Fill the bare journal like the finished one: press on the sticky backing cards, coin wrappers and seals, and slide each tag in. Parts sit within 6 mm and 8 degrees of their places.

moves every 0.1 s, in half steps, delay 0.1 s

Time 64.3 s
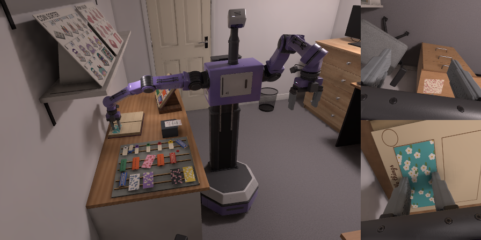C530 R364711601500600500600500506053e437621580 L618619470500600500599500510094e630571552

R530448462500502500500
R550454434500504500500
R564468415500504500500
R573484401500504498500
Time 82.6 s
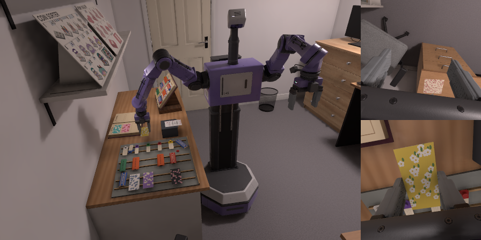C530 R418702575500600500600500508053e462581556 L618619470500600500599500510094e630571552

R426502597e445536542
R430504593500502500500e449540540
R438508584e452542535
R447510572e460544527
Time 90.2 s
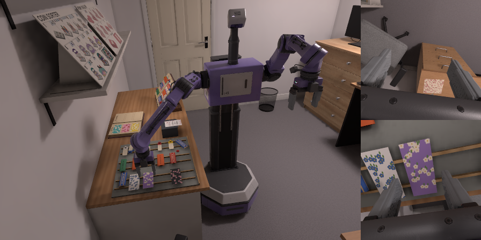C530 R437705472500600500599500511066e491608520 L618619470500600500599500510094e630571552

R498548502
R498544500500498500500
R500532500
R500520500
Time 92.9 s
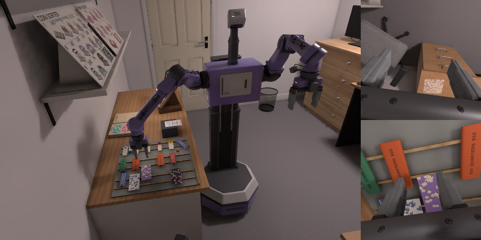C530 R426702504500600499599500512051e486593528 L618619470500600500599500510094e630571552

R502500498500500500521
R505502490
R511504479500498500500
R516506463
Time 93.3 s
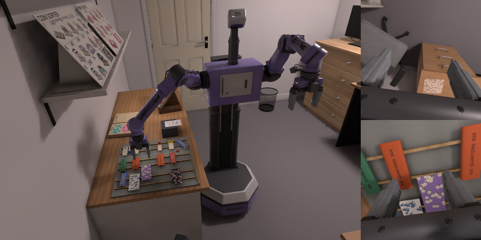C530 R426702503500600499599500512072e486594527 L618619470500600500599500510094e630571552

R521510452502496500500
R521510448
R519510453500496500500
R514506465
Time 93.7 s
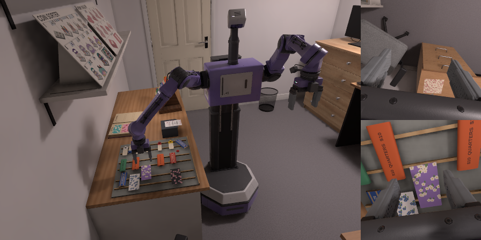C530 R430704495500600501599500514072e488597525 L618619469500600500599500510094e630571552

R510504477
R505502488
R504500494
hold
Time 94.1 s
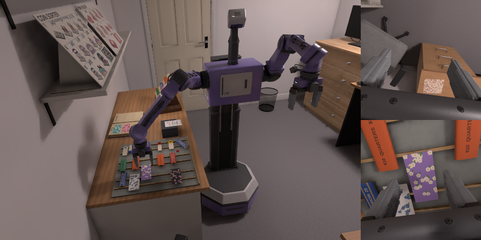C530 R431705491500600500599500515072e489599524 L618619470500600500599500510094e630571552

hold
R500502502500500500492
R498518502
R498536502500498500500e493526492
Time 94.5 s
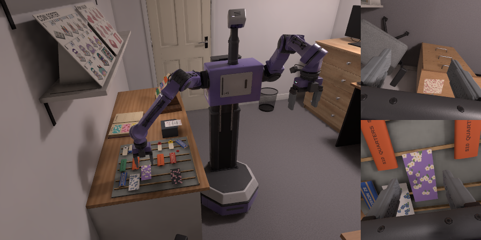C530 R431706491500600500599500515064e489599524 L618619470500600500599500510094e630571552

R498546502e491532491
R500542500e493528492
R500532502e492522495
R500522500e494516496
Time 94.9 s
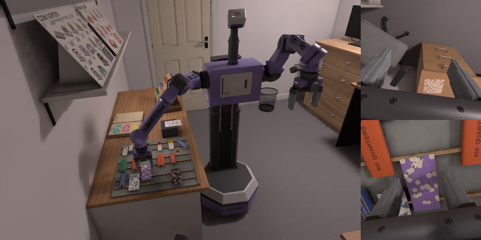C530 R431713491500600500599500516064e487604522 L618619469500600500599500510094e630571552

R500512502e496512496
R500506500
hold
hold
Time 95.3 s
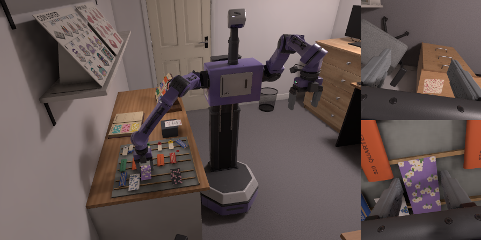C530 R431715491500600500599500516064e487606522 L618619470500600500599500510094e630571552

R500500500500500500487
hold
hold
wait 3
R502492500
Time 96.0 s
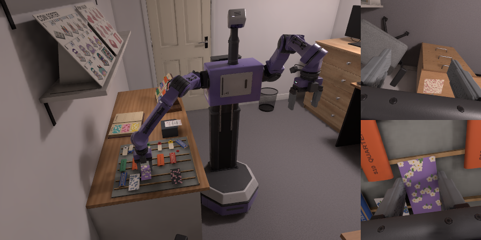C530 R431715491500600500599500516053e487606522 L618619470500600500599500510094e630571552

R502482500
R502470500
R502462502
R498460506
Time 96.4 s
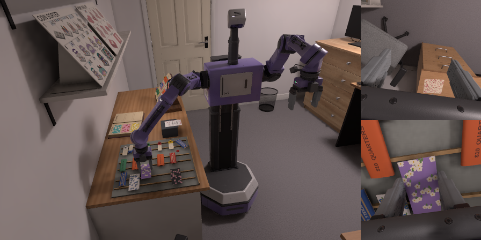C530 R431711491500600500599500516053e488602523 L618619470500600500599500510094e630571552

R495462514
R488466535500502498500
R480468559
R470476588500502500500e484460525
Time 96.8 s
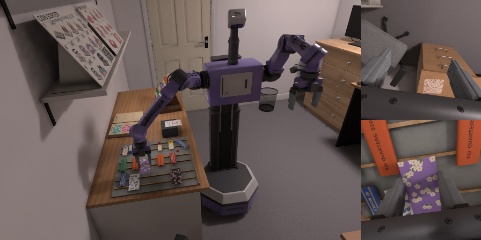C530 R429704496500600500599500515053e487596526 L618619469500600500599500510094e630571552

R463484609e478464528
R460492621500502500500e468470530
R460496623
R460500623502502500500
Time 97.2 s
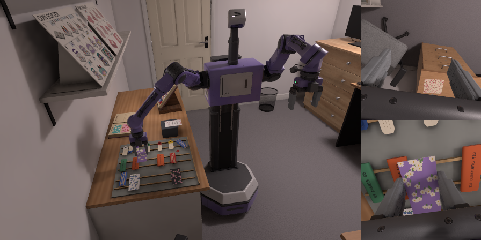C530 R422702517500600499599500514053e482590532 L618619470500600500599500510094e630571552

R458500623502502500500
R458500623e453486539
R460500623500502500500e451490541
R460500621e451494541
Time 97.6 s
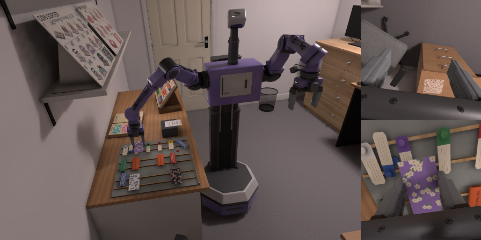C530 R415702540500600500599500513053e473586539 L618619470500600500599500510094e630571552

R460500623500504500500e449496546
R458500623
R460500623
R460500621502502502500
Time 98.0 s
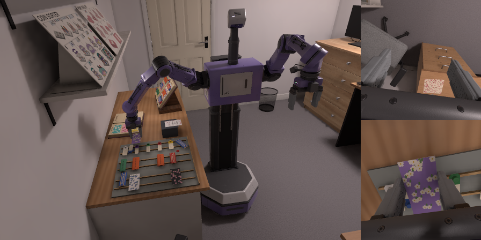C530 R407702562501600499599499511053e463586549 L618619470500600500599500510094e630571552

R460500621
R458500623e453520549
R458500623500502500500e453526549
R458500623
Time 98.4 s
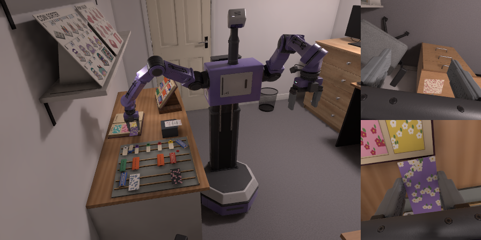C530 R400702585500600500599500510053e454589558 L618619470500600500599500510094e630571552

R460500621500502500500
R460500621
R460500623502504502500e459554543
R460500623e461566539
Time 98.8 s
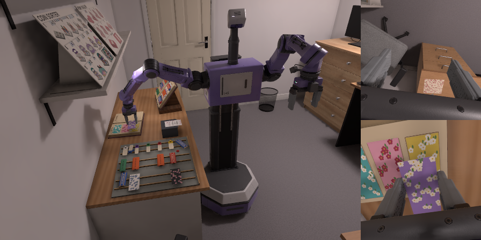C530 R392702607501600499600499509053e446596568 L618619470500600500599500510094e630571552

R458500623e462578537
R458500621500502500500e463584551
R458500621e466596558
R460504615500502502500e474598564
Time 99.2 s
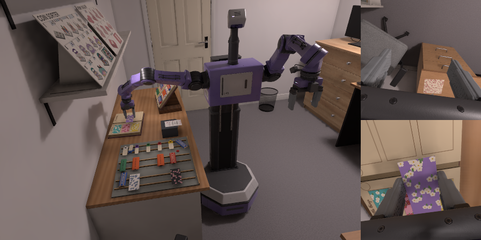C530 R384702629501600500600499507053e439612577 L618619469500600500599500510094e630571552

R463508605e480600567
R470512586500502502500
R477514570
R483516549
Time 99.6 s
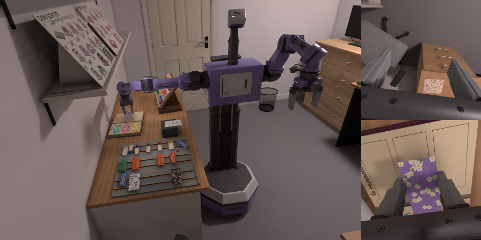C530 R379704646501600500600499507053e437629590 L618619470500600500599500510094e630571552

R488514533
R493508518
hold
hold
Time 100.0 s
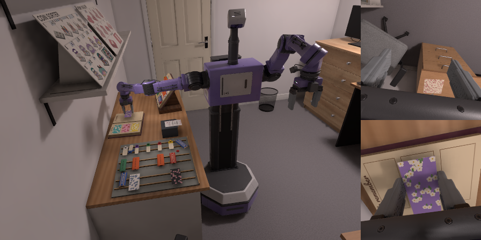C530 R377706651500600500600500507053e437634595 L618619470500600500599500510094e630571552

hold
R502510498
R502520498500502500500
R502526498
R500524500
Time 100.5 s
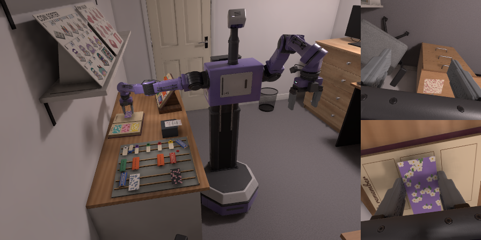C530 R377709650500600500600500506053e438635595 L618619470500600500599500510094e630571552

R500518502
R500512500
R500506500
R500504500500500500504e500492504
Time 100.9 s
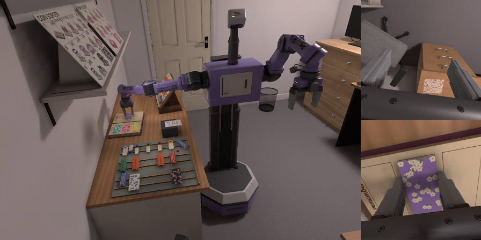C530 R377712651500600500600500506053e438636596 L618619470500600500599500510094e630571552

Re500492504
hold
R500494500
R500490496
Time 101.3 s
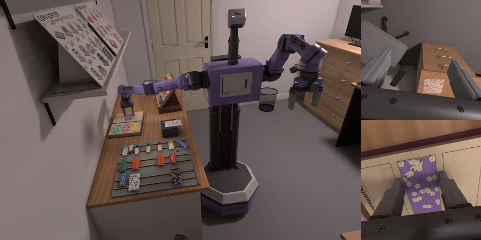C530 R377712651500600500600500506057e438635597 L618619470500600500599500510094e630571552

R501490482
R504494468
R502496472
hold
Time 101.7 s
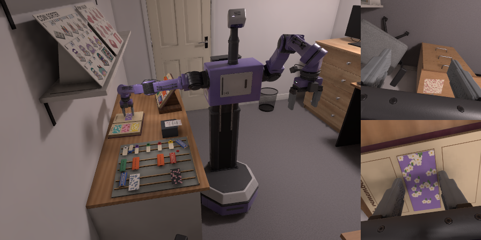C530 R378711647500600500600500506057e437632592 L618619470500600500599500510094e630571552

hold
R502500500500500500479
hold
hold
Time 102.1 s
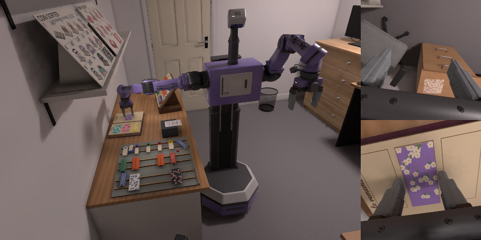C530 R378711646500600500600500506036e437631592 L618619470500600500599500510094e630571552

R500500500
hold
R500508502
R500512500
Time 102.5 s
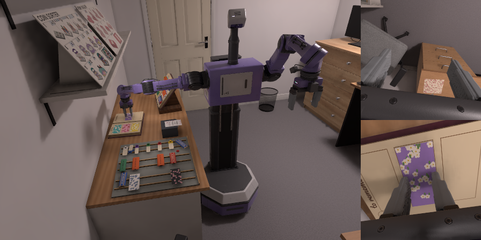C530 R378711646500600500600500506036e437632592 L618619470500600500599500510094e630571552

R500514500
hold
R500506500
hold
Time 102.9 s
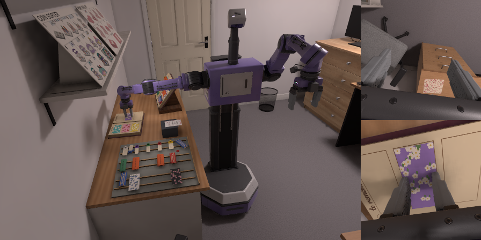C530 R378712646500600500600500506036e437632592 L618619469500600500599500510094e630571552

hold
R500492500
R502476498500500500530
R509458481
R523450460
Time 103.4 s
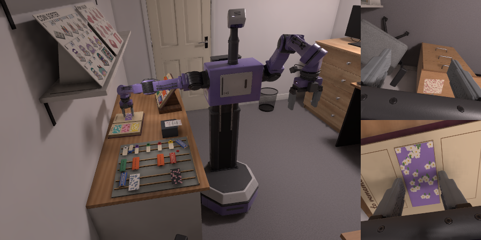C530 R378709645500600500600500506066e437630590 L618619470500600500599500510094e630571552

R539456431
R554470408
R561484394
R565494387500498498500
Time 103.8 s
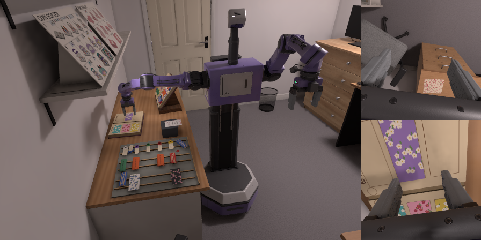C530 R386702631499600500600501506066e439613574 L618619470500600500599500510094e630571552

R565498387
R565500387500498498500
R563500390500498498500
R563500390
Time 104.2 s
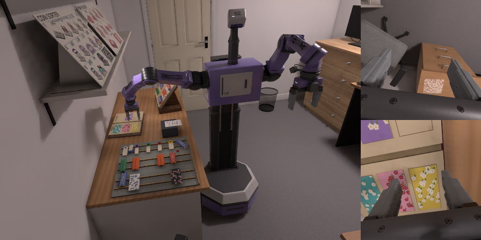C530 R398702610499600500600501507066e447601560 L618619470500600500599500510094e630571552

R563500390500498498500
R563500390
R563500390
R563500392
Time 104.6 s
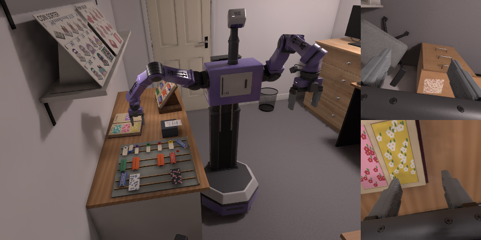C530 R409702590500600500600500508066e458592549 L618619470500600500599500510094e630571552

R563500392500498500500e571472447
R563500392e573478449
R563500390e575480453
R561500390498498498500e573482459
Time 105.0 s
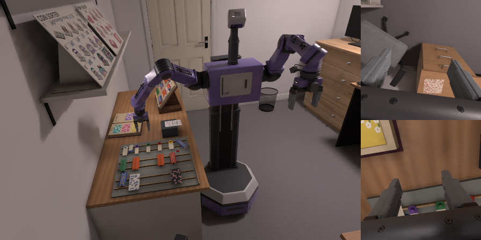C530 R421702570499600501600501508066e471587539 L618619470500600500599500510094e630571552

R561500392e576484463
R561500394e576488467
R563500392e578490471
R561500390500498500500e576494473
